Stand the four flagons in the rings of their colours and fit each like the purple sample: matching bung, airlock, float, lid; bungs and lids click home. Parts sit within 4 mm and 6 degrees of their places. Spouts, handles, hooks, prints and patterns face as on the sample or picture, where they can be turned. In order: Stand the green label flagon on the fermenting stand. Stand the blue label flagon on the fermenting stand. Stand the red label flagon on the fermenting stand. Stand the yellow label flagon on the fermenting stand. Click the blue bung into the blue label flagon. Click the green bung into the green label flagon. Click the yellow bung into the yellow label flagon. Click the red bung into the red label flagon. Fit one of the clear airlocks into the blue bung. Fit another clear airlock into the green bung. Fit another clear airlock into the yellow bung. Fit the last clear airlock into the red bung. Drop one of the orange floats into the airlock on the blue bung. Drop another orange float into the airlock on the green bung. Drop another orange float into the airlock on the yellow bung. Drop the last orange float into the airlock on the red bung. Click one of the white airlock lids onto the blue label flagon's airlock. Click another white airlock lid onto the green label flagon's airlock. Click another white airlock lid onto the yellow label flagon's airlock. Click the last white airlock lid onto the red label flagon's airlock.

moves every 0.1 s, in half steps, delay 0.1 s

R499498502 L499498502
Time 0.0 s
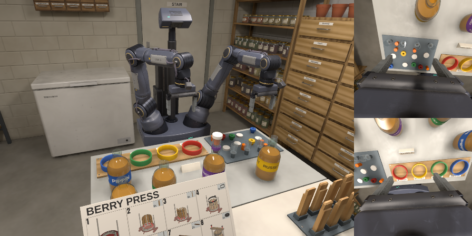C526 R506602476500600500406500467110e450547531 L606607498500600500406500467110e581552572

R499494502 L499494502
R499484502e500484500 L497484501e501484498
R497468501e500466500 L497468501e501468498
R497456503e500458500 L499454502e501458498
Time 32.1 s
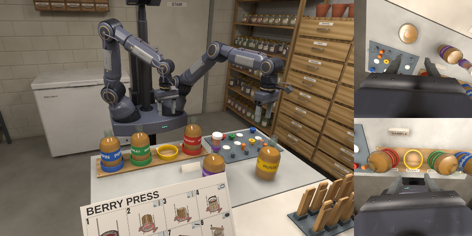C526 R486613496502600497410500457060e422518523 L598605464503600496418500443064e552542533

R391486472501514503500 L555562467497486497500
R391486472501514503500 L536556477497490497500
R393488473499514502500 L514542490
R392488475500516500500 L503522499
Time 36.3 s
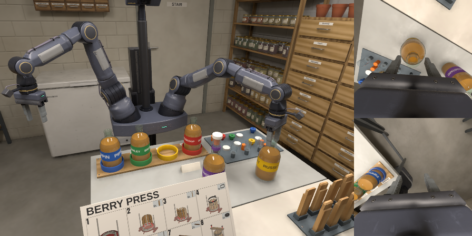C526 R350606461500600500402500518060e393520520 L609630457505600495424500435064e560560522

L499502502
hold
L499500502500500500460
L499500502500500500460
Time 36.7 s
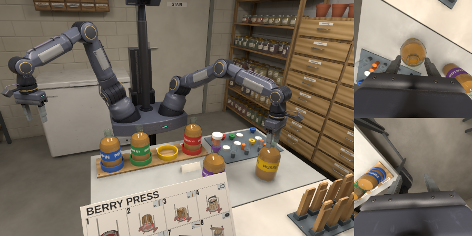C526 R350606461500600500402500518060e393520520 L609632457505600495424500435064e560561522

L499498502500500500460
hold
L499498502500500500460
L499498502500500500463
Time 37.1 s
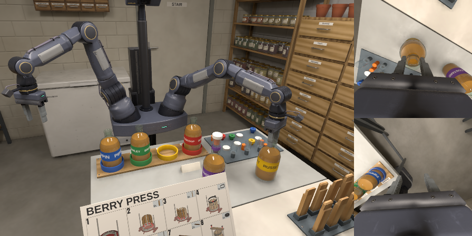C526 R350606461500600500402500518060e393520520 L609632457505600495424500435037e560561522

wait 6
L499484502
L497466503
L487436506500504500500
L469414508498508499500
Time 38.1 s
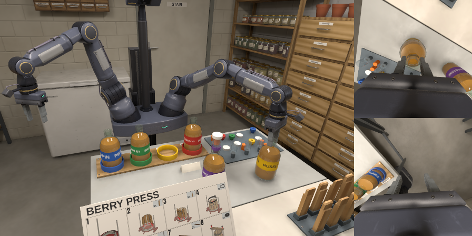C526 R350606460500600500402500518060e393520520 L609629457504600496424500435037e560561522

L436416517496512499500
R499500504 L406438525498514499500
L391466528499516502500
L391484528501516503500
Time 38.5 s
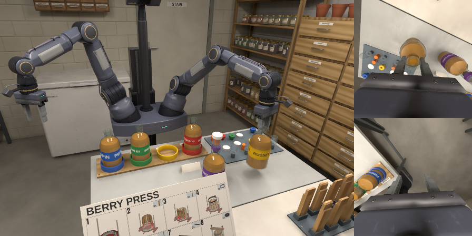C526 R350606461500600500402500518060e393520521 L594617461505600494418500442037e553546530

L393488524499516502500
L391488524500518500500
L389488523500518500500
L389488523502518501500
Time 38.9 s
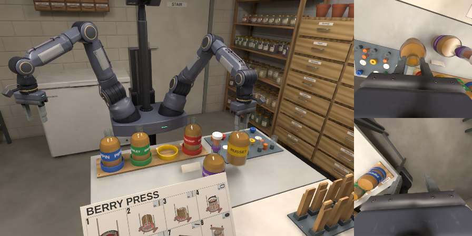C526 R350606461500600500402500518060e393520521 L568616466504600494411501455037e543532541

L391488519501518503500
L389490518499518502500
L387490518499520502500
L386490520500520500500
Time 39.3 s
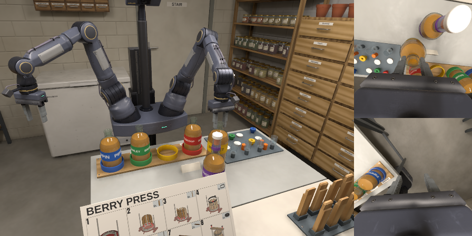C526 R350606461500600500402500518060e393520521 L547616469502600493406500466037e539528545

L390490521500518500500
L389490523500518500500
L390488525499518502500
L393490529500518500500
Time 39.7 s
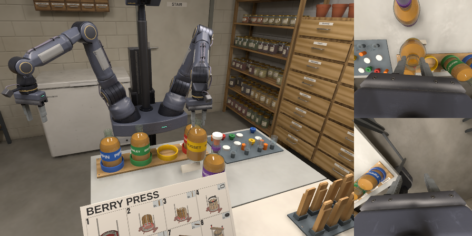C526 R350606461500600500402500518060e393520521 L523616474501600493402500479037e533525548

L397492543500518500500
L403494556500516500500
L412494565500514500500
L421496569502514501500
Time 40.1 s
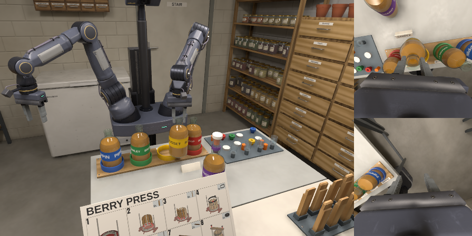C526 R350606461500600500402500518060e393520521 L501617483501600493400500492037e528522551

L442496558502510501500
L458494544500506500500
L480492525
hold
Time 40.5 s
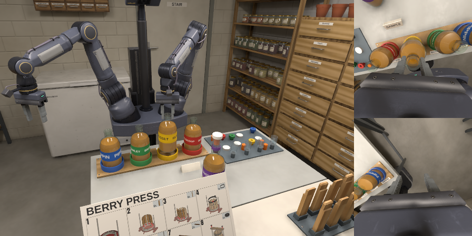C526 R350606461500600500402500518060e393520520 L489618494500600493400500498037e526520555

hold
hold
hold
hold
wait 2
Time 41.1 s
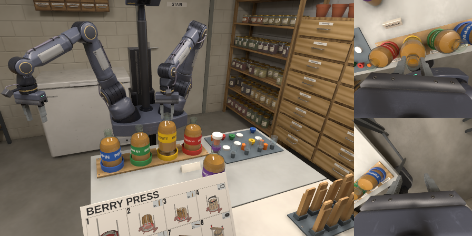C526 R350606461500600500402500518060e393520520 L489618494500600493400500498037e526520555

hold
L501508503
L503526503
L502536505
L502532505
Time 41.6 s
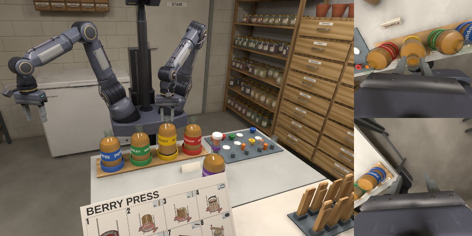C526 R350606461500600500402500518060e393520520 L489623494500600493400500498037e525520554

L501524503500502500500
L501520503500500500523
L499510502500500500500
hold
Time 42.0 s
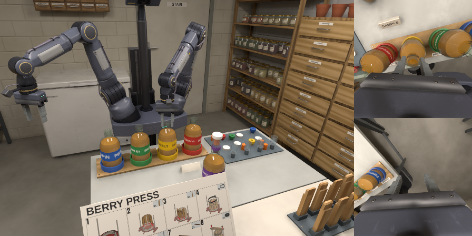C526 R350606461500600500402500518060e393520520 L489629494500600493400500498037e524522549

hold
hold
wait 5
L503498503
hold
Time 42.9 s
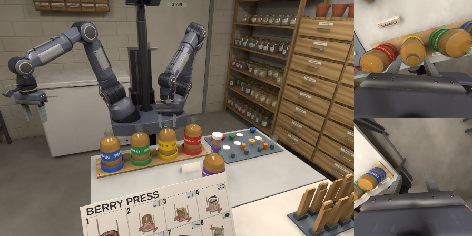C526 R350606461500600500402500518060e393520520 L489629494500600493400500499060e524522549

hold
hold
L502474505
L507448509
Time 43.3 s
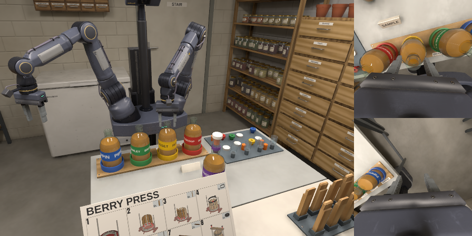C526 R350606461500600500402500518060e393520520 L489627494500600493400500499060e524521550

L537440522500494500500
L572450537502490501500
L593468547502486501500
L603482551502484501500
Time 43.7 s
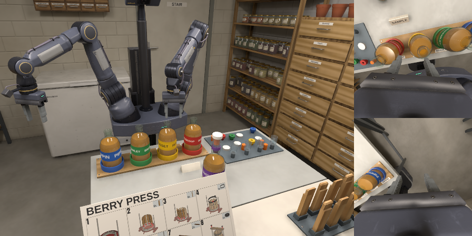C526 R350606461500600500402500518060e393520520 L500617500500600494400500494060e529520561

L603490549503484499500
L605492552503484499497
L605494552501482498500
L605494552501480498500
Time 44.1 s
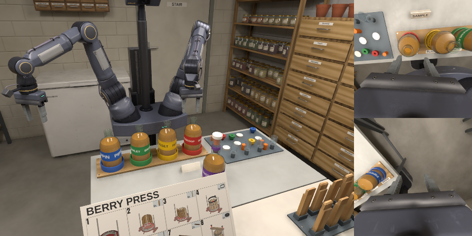C526 R350606461500600500402500518060e393520520 L522615510500600495402499481060e534520579

L603498549503482499500
L605506550502482501500
L602518548502480501500
L600528546503480499500
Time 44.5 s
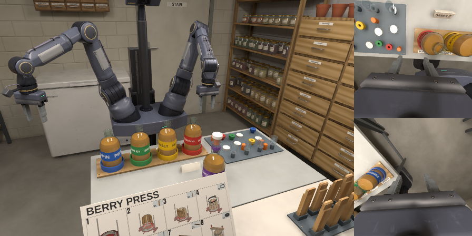C526 R350606461500600500402500518060e393520520 L544616521500600496405499468057e533522591

L598534545501480498500
L600538546501480498496
L598540545503480499500
L598542545503478499500
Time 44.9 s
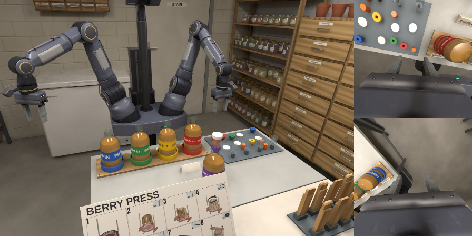C526 R350606461500600500402500518060e393520520 L565624530501600497411499454057e532521590

L597542544502478501500
L598542547500480500500
L596542546501482498500
L595540544503482499500
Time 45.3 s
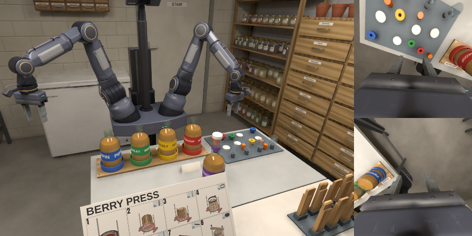C526 R350606461500600500402500518060e393520520 L586633540500600498419499441053e538522577

L598542545502482501500
L596540546500482500500
L596542546500482500500
L594542545501484498500
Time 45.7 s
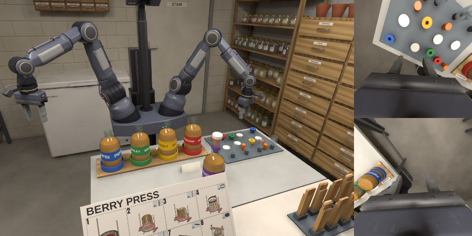C526 R350606461500600500402500518060e393520520 L607642550500600499428499430053e550528565

L589546542501486498500
L582552539500486500500
L552552526500490500500
L523546513
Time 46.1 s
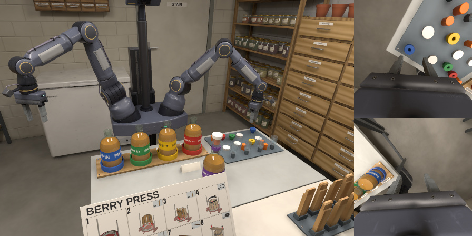C526 R351606461500600500402500518060e393520520 L626654559499600500437499423053e568544559

L506526502
hold
hold
hold
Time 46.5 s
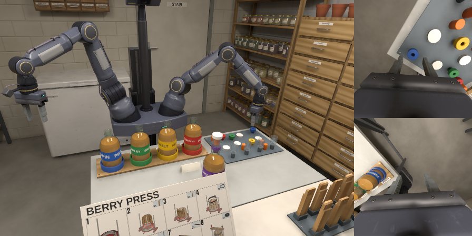C526 R350606461500600500402500518060e393520520 L627658559500600500437500423053e570546559

L499498502500498500500
L499500502
L499514502500500500500
L499528502
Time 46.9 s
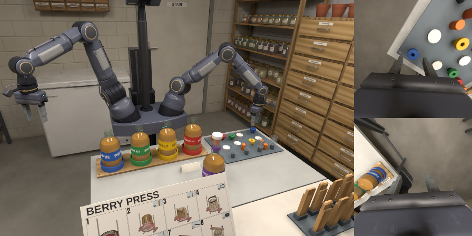C526 R350606461500600500402500518060e393520520 L627658559500600500437500422053e570546559

L499538502
L499540502
L499532502
L499524502
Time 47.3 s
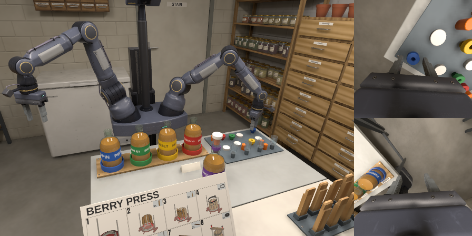C526 R350606461500600500402500518060e393520520 L627666559500600500437500422053e573550558

L499512502
hold
hold
L498498499500500500460
L498498499500500500460
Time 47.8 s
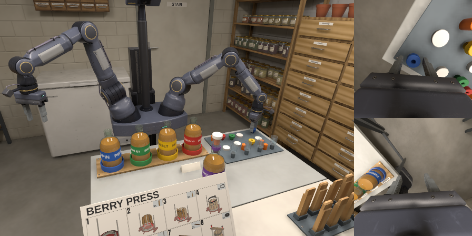C526 R350606461500600500402500518060e393520520 L627669559500600500437500422053e574553557

L499498502500500500460
hold
L499498502500500500460
L497498501500500500490
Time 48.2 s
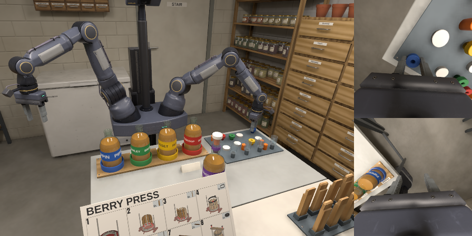C526 R350606461500600500402500518060e393520520 L627669559500600500437500422036e574553557

L497498501500500500490
L499498502500500500490
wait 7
L498498499
L496498499
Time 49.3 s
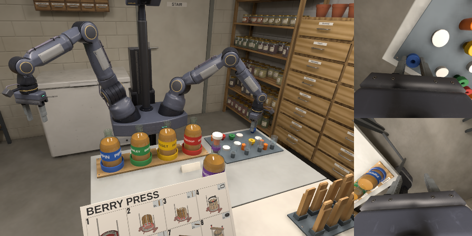C526 R350606461500600500402500518060e393520520 L627669559500600500437500422036e574553557

hold
hold
hold
L494474500
L483450494500502500500
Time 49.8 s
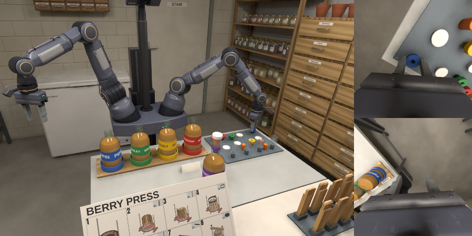C526 R350606461500600500402500518060e393520520 L627668559499600500437500422036e573551557

L455438483500506500500
L428438471500510500500
L411442463500512500500
L406448461500512500500
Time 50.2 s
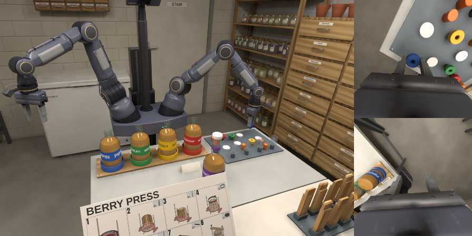C526 R350606461500600500402500518060e393520520 L618657555500600500434500425036e565541558

L402452459500512500500
L403454462499512502500
L403454462499514502500
L404454460500514500500
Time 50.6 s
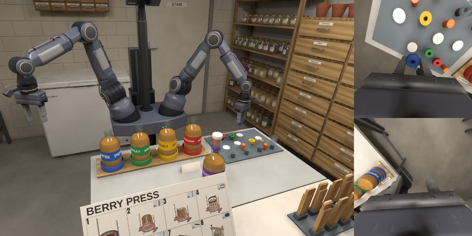C526 R350606461500600500402500518060e393520520 L595645545500600500426500432036e546526565

L404452460500514500500
L404452460499514502500
L405454463501514503500
L401454461502516501500
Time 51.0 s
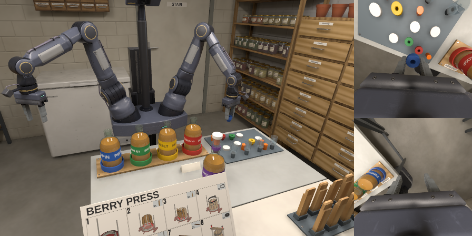C526 R350606461500600500402500518060e393520520 L577637537501600500420500439036e538521575

L402454459500516500500
L404454460499516502500
L404454460499516502500
L406454461499516502500
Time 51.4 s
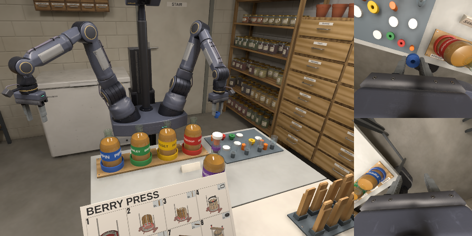C526 R350606461500600500402500518060e393520520 L556627529501600500414501449036e534521587

L406454461499516502500
L402452459499516502500
L400452459499516502500
L404456460501516503500
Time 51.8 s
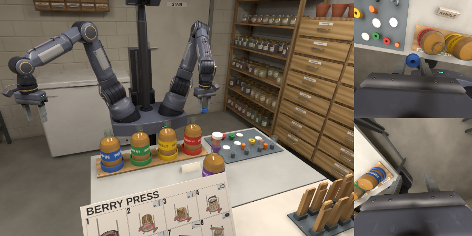C526 R350606461500600500402500518060e393520520 L535617520501600500408501460036e534521589

L404458460501516503500
L403458458499518502500
L401460457499518502500
L400466459499516502500
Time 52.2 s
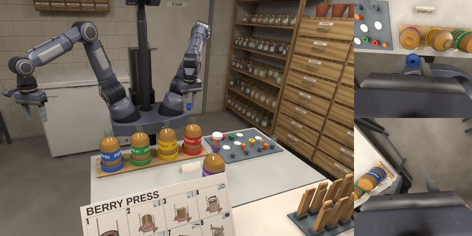C526 R350606461500600500402500518060e393520520 L515607511501600500404501472036e533520581

L400474459499516502500
L396484457499516502500
L396494457500516500500e453496425
L396502457500516500500
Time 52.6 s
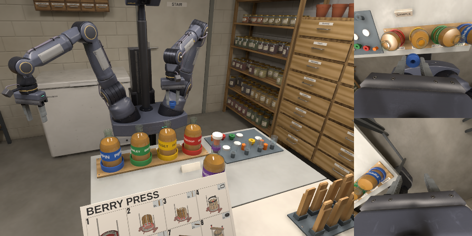C526 R350606461500600500402500518060e393520520 L493602501500600500401500484036e528519566

L394506457499514502500
L398508458499514502500
L396508457497516501500
L398508458497514501500
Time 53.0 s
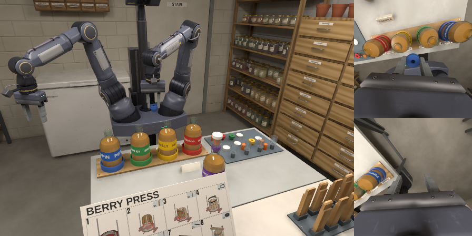C526 R350606461500600500402500518060e393520520 L470603492500600501400501495036e516520550

L398508458499512502500
L398510458499514502500
L398510458497514501500
L398510458497512501500
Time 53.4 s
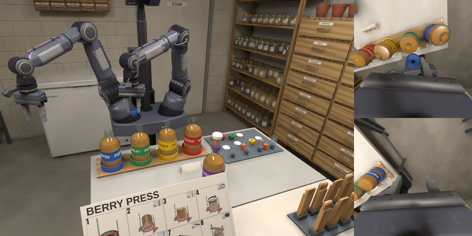C526 R350606461500600500402500518060e393520521 L447605482500600501400500505036e500526535

L402514459499510502500
L408520462500510500500
L435526474498508499500
L461530485497506501500
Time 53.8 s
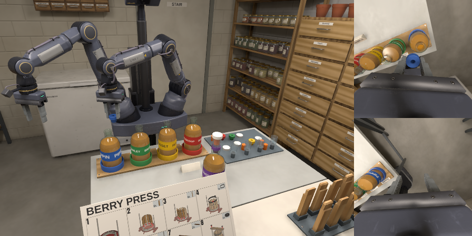C526 R350606461500600500402500518060e393520521 L426608473501600501401500514036e483537524

L485518494
hold
L502498501
hold
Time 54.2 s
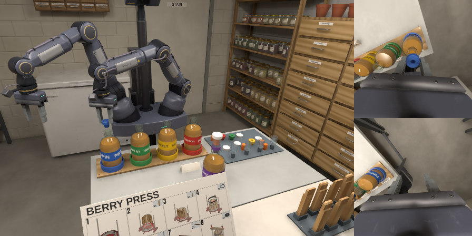C526 R350606461500600500402500518060e393520521 L420613470500600500401500516036e478541522

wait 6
L502498505
L504498506
L503498503
hold
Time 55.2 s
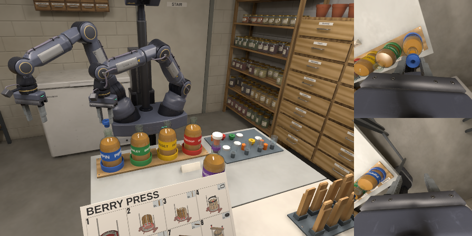C526 R350606461500600500402500518060e393520521 L421613471500600500401500516036e479540522

hold
hold
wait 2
L503514503
L504528501
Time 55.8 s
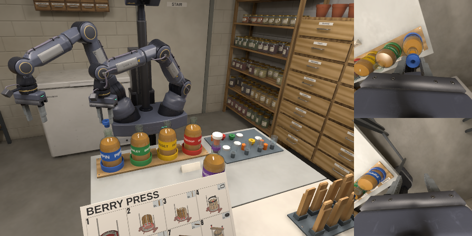C526 R350606461500600500402500518060e393520521 L421613471500600500401500516036e478540522

L504532501
L502524501
L501522503
L501520503
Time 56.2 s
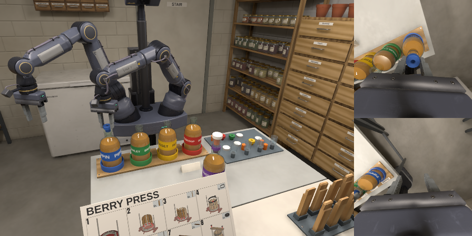C526 R350606461500600500402500518060e393520521 L421620470500600500401500516036e478542521

L501520503
L501520503
L501524503
L501532503
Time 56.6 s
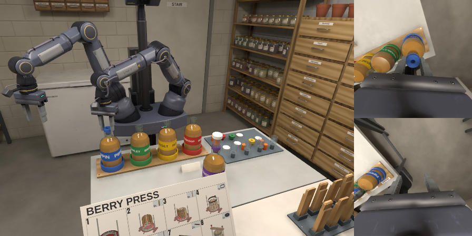C526 R350606461500600500402500518060e393520521 L421622470500600499401500516036e478542520

L503532503
hold
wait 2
L503516503
L503502503503500499514
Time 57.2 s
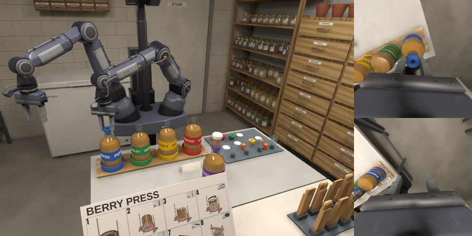C526 R350606461500600500402500518060e393520520 L421622470500600499401500516036e478542520

L503500503
hold
L501500503500500500500
L501498503
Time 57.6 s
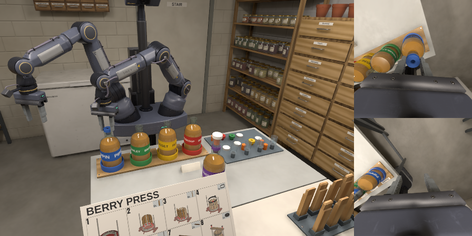C526 R350606461500600500402500518060e393521521 L421623470500600500401500516043e478543520

hold
hold
hold
L505474504
